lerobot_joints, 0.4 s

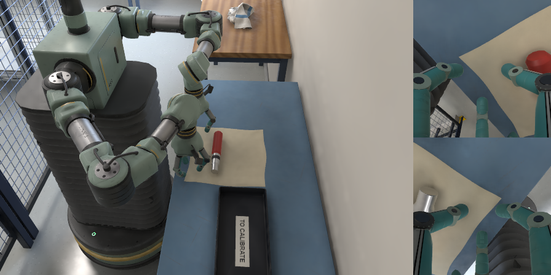R joints 85 56 -84 126 -129 114 32, 398 -252 831, 1 0 -100, -100 -2 -1, 43, tips 0 -30 146, 26 15 146, -26 15 146. L joints 91 3 -92 104 -123 107 67, 392 -71 832, 0 0 -100, 100 2 0, 59, tips 0 38 147, 33 -19 146, -33 -19 146. Torso joints 246. Base. Camera 557 -966 1661, -10 71 -69, 99 12 -2
{"right_j1.pos": 85.1, "right_j2.pos": 55.6, "right_j3.pos": -84.0, "right_j4.pos": 126.3, "right_j5.pos": -129.4, "right_j6.pos": 114.1, "right_j7.pos": 31.8, "right_grip.pos": 31, "right_thumb_x.pos": 0.0, "right_thumb_y.pos": -30.0, "right_thumb_z.pos": 146.3, "right_index_x.pos": 25.7, "right_index_y.pos": 14.7, "right_index_z.pos": 146.4, "right_middle_x.pos": -25.7, "right_middle_y.pos": 14.7, "right_middle_z.pos": 146.4, "left_j1.pos": 91.3, "left_j2.pos": 3.5, "left_j3.pos": -91.7, "left_j4.pos": 103.5, "left_j5.pos": -123.2, "left_j6.pos": 107.0, "left_j7.pos": 67.0, "left_grip.pos": 42, "left_thumb_x.pos": 0.0, "left_thumb_y.pos": 38.1, "left_thumb_z.pos": 147.0, "left_index_x.pos": 32.6, "left_index_y.pos": -18.6, "left_index_z.pos": 146.4, "left_middle_x.pos": -32.6, "left_middle_y.pos": -18.5, "left_middle_z.pos": 146.4, "t1.pos": 246.1, "forward.pos": 0.0, "left.pos": 0.0, "turn_left.pos": 0.0}

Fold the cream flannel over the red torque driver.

{"right_j1.pos": 84.6, "right_j2.pos": 55.6, "right_j3.pos": -84.1, "right_j4.pos": 126.3, "right_j5.pos": -129.7, "right_j6.pos": 113.8, "right_j7.pos": 32.0, "right_grip.pos": 31, "right_thumb_x.pos": 0.0, "right_thumb_y.pos": -30.1, "right_thumb_z.pos": 146.3, "right_index_x.pos": 26.0, "right_index_y.pos": 14.8, "right_index_z.pos": 146.5, "right_middle_x.pos": -26.0, "right_middle_y.pos": 14.8, "right_middle_z.pos": 146.5, "left_j1.pos": 91.0, "left_j2.pos": 3.6, "left_j3.pos": -91.9, "left_j4.pos": 103.6, "left_j5.pos": -123.4, "left_j6.pos": 106.8, "left_j7.pos": 67.1, "left_grip.pos": 38, "left_thumb_x.pos": 0.0, "left_thumb_y.pos": 32.1, "left_thumb_z.pos": 146.0, "left_index_x.pos": 28.6, "left_index_y.pos": -16.6, "left_index_z.pos": 146.4, "left_middle_x.pos": -28.6, "left_middle_y.pos": -16.5, "left_middle_z.pos": 146.4, "t1.pos": 246.2, "forward.pos": 0.1, "left.pos": -0.1, "turn_left.pos": 0.0}
